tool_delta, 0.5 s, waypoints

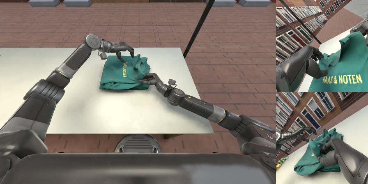R 19 438 362, -96 21 17, 17 -3 99, 2, tips 15 36 124, 19 55 124, 5 51 127, -13 47 122, -27 86 110. L -64 398 504, 36 92 17, -84 40 -38, 45, tips 15 -17 124, 21 -77 125, 4 -77 126, -12 -78 122, -28 -80 109. Base. Head 0 54. Camera 1328, 0 85 53, 100 0 0

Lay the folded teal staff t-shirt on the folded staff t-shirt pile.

R500500500500500500498t504530486i500488495m500488494r500500500 L502500509503500498501t500501500i500500501m500500500r500500500l500500500 B500500500 E499500
